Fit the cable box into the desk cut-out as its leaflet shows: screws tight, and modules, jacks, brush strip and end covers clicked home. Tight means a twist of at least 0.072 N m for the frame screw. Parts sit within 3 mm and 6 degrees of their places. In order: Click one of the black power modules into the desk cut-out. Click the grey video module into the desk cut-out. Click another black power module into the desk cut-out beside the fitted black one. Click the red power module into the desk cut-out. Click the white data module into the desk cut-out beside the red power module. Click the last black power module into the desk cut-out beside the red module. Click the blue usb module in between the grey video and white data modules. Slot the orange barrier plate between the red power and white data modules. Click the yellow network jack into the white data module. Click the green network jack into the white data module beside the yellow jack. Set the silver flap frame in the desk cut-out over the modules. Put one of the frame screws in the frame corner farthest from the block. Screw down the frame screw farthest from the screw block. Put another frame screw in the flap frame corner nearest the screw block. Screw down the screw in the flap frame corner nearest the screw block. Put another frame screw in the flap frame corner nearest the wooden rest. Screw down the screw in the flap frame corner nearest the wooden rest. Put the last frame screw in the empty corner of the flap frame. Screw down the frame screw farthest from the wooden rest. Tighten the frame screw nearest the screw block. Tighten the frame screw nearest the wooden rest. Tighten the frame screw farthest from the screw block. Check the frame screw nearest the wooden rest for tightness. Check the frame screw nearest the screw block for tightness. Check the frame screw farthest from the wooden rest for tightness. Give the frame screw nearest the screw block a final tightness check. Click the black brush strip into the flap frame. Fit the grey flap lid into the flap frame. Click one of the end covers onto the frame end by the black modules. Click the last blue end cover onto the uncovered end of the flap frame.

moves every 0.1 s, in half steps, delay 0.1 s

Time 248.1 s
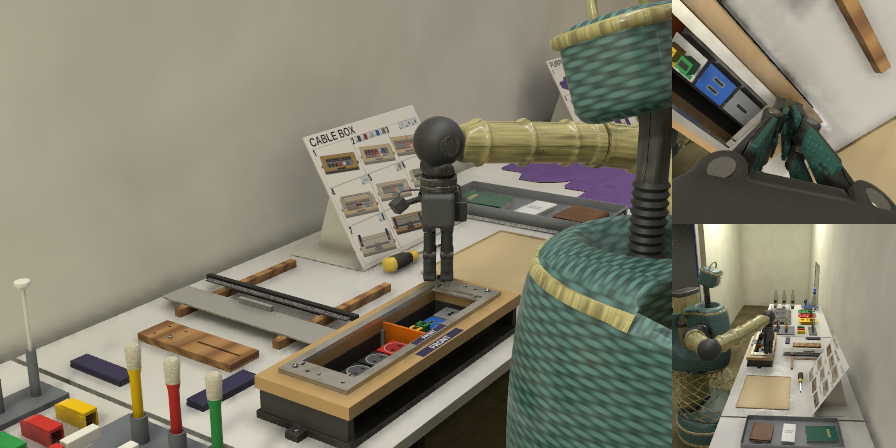C518 R540654652500600500513500599011e653613690

R497508499500496500500
R497510499500496500500
R497510499500496500500
R499510498500498500483
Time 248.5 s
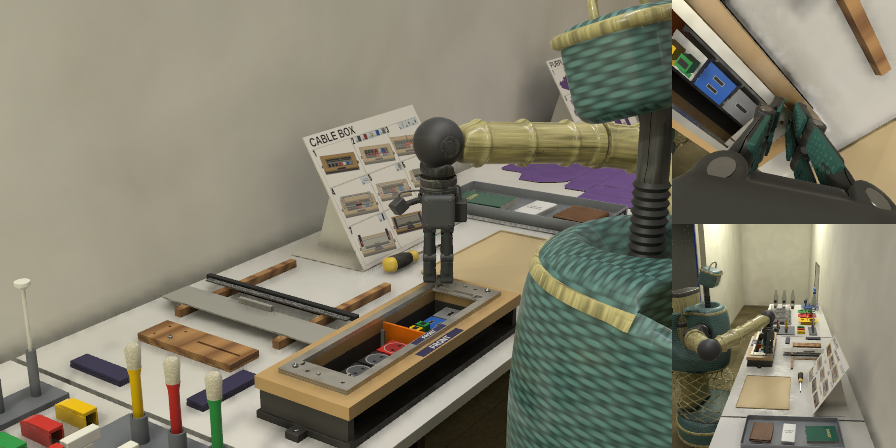C518 R540654652500600500510500599016e653613690

hold
R499508498
hold
R498508501500508500500
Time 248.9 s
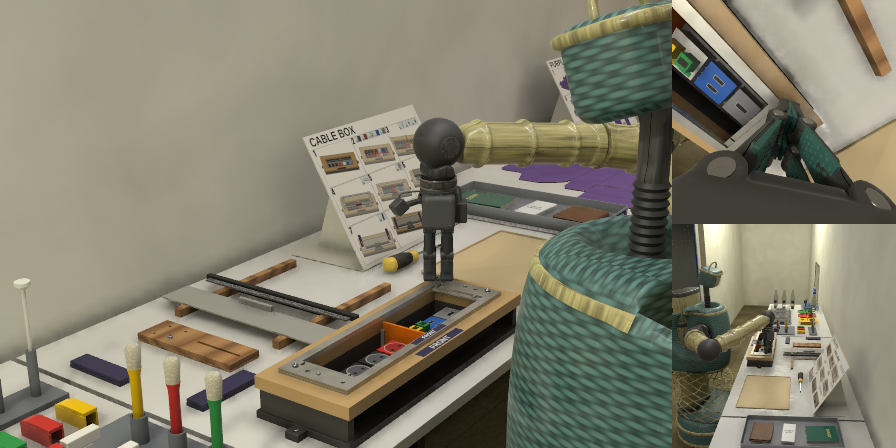C518 R540654652500600500510500599000e653613690

R499506503500544500500
R502506506500584500500
R503508508500602500500e511488495
R505508508501606502500e513490494
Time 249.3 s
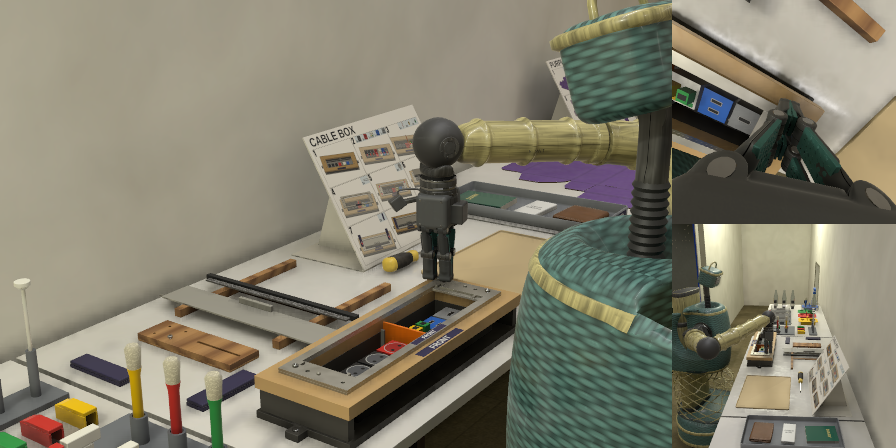C518 R540654653500600500559500581000e654610689

R508508509500608500500e517488494
R510508505500608500500e516486492
R511508502502606499500e515484493
R510508501502602499500e512484493
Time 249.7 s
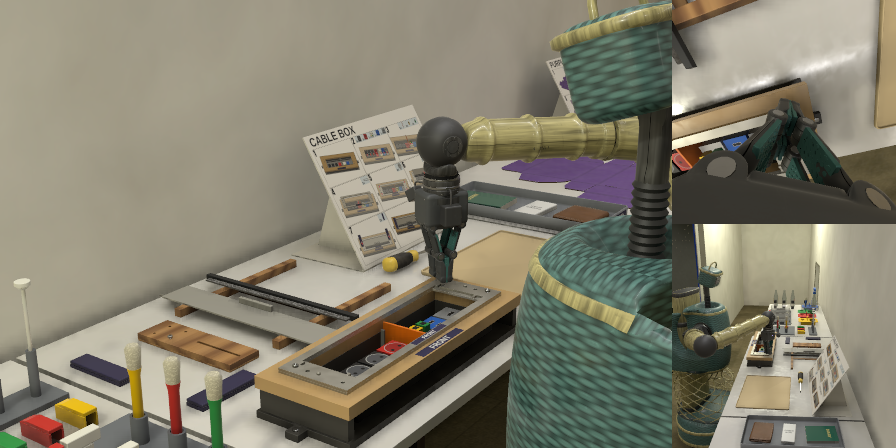C518 R542654655500600500599500514000e657607687

R509508499500602500500e512486493
R510504496500602500500
R508500495500602500500
R506500494502600499500
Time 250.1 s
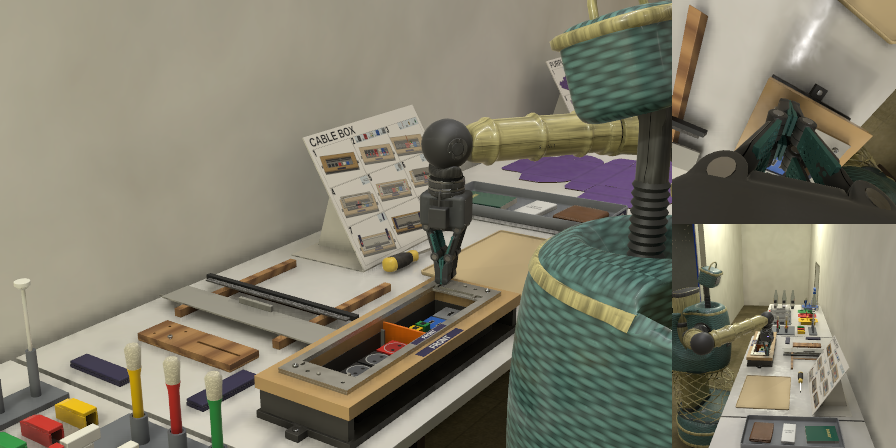C518 R544655654500600500580500440000e660603686

R506500494502600499500e505480492
R505500492500602500500e505484492
R502500492500600500500e505480492
R501500490500600500500
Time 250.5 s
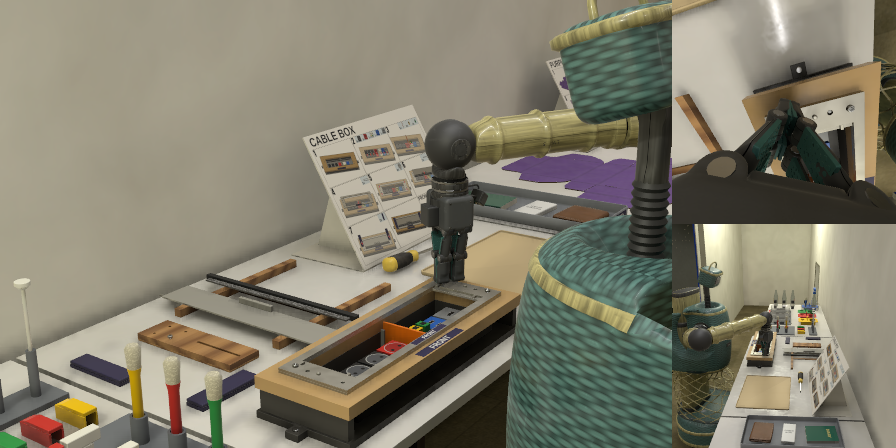C518 R545655653500600500516500401000e661598684

R498500489500602500500
R498500489502602499500e496474490
R495500492502600499500e493476493
R494500494500600500500e494474490
